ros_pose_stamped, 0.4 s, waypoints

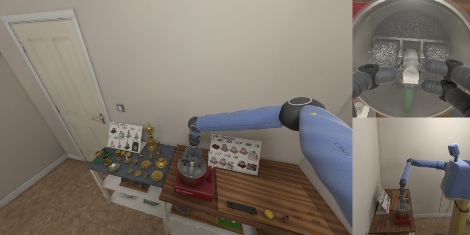R 726 119 1028, -2 0 -100, -12 99 0, 32, tips 0 -30 159, 15 26 160, -15 25 160. Base. Camera 145 28 1760, 82 30 -50, 34 -94 0
pose: {position: {x: 0.7258, y: 0.1186, z: 1.0279}, orientation: {x: 0.059, y: -0.998, z: 0.000, w: 0.010}}
gripper: {position: 0.0323}
thumb: {thumb_x: 0.0000, thumb_y: -0.0295, thumb_z: 0.1586}
index: {index_x: 0.0152, index_y: 0.0259, index_z: 0.1596}
middle: {middle_x: -0.0152, middle_y: 0.0248, middle_z: 0.1597}
base: {forward: 0.0000, left: 0.0000, turn_left: 0.000}

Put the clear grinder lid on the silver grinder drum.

pose: {position: {x: 0.7258, y: 0.1183, z: 1.0274}, orientation: {x: 0.059, y: -0.998, z: -0.001, w: 0.010}}
gripper: {position: 0.0313}
thumb: {thumb_x: 0.0000, thumb_y: -0.0301, thumb_z: 0.1586}
index: {index_x: 0.0152, index_y: 0.0264, index_z: 0.1596}
middle: {middle_x: -0.0152, middle_y: 0.0253, middle_z: 0.1597}
